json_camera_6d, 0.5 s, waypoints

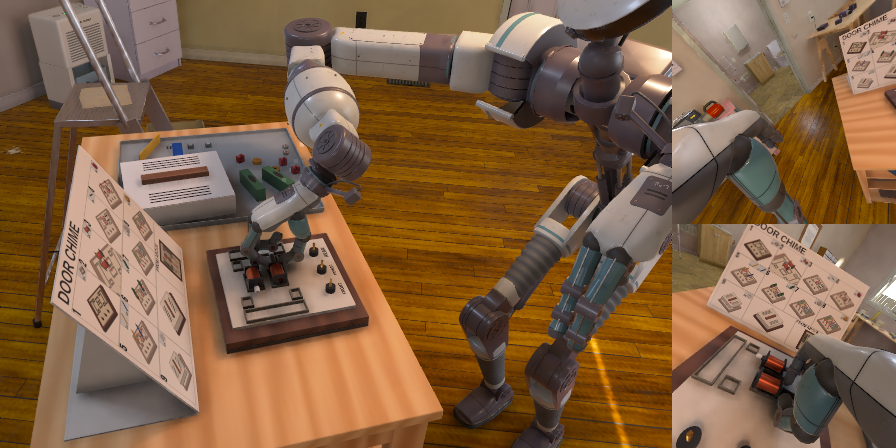R -119 77 1089, -11 87 49, -97 3 -25, 6, tips 24 40 134, 26 77 136, 9 54 91. L 304 89 663, -5 82 57, 72 -37 59, 119, tips 22 14 152, 30 -130 154, 6 -130 154. Base. Camera 732, 5 -82 -57
{"right": {"position": [-0.119, 0.077, 1.089], "rotation": [0.233, 0.499, -0.835, -0.967, 0.026, -0.254], "gripper": 0.006, "thumb": [0.024, 0.040, 0.134], "index": [0.026, 0.077, 0.136], "middle": [0.009, 0.054, 0.091]}, "left": {"position": [0.304, 0.089, 0.663], "rotation": [-0.696, -0.438, 0.569, 0.717, -0.368, 0.592], "gripper": 0.119, "thumb": [0.022, 0.014, 0.152], "index": [0.030, -0.130, 0.154], "middle": [0.006, -0.130, 0.154]}, "base": [0.000, 0.000, 0.000]}

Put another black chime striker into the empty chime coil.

{"right": {"position": [-0.125, 0.069, 1.102], "rotation": [0.267, 0.527, -0.807, -0.956, 0.042, -0.289], "gripper": 0.005, "thumb": [0.024, 0.040, 0.134], "index": [0.026, 0.077, 0.136], "middle": [0.009, 0.054, 0.092]}, "left": {"position": [0.304, 0.089, 0.663], "rotation": [-0.695, -0.439, 0.569, 0.717, -0.368, 0.592], "gripper": 0.119, "thumb": [0.022, 0.014, 0.152], "index": [0.030, -0.130, 0.154], "middle": [0.006, -0.130, 0.154]}, "base": [0.000, 0.000, 0.000]}
